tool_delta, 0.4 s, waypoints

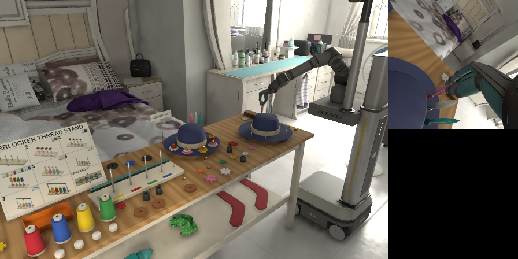R 424 615 1784, -5 100 8, -63 -9 77, 0, tips 12 33 104, 20 43 105, 6 43 106. Base. Camera 784, -1 40 92, 100 2 0

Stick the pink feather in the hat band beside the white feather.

R500499510500500500501t501513495i498493497m499493496 B500500500
